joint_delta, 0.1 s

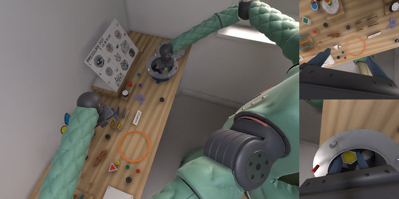R joints 77 33 -107 98 -105 68 -83, 730 -78 63, 0 0 -100, 45 89 0, 40. L joints 130 89 -138 132 85 -84 43, 514 475 317, 0 0 -100, 0 -100 0, 110. Torso joints 834. Base. Camera 126 475 1073, 42 -28 -86, -61 -79 -4

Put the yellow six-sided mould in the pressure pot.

R492496493492492489501494 L500501500500500500500500 B500500500
